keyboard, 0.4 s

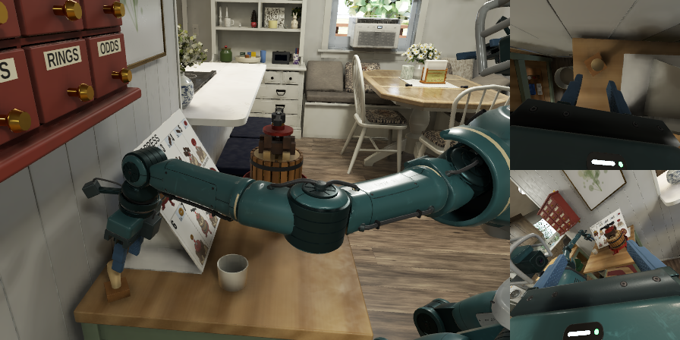R 652 104 1161, -95 7 -30, -25 41 88, 110. L -240 452 611, -29 95 9, 28 0 96, 45. Base. Camera 550, 1 40 92, 100 -2 0

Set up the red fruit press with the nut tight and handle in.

L> a16 f5 w5
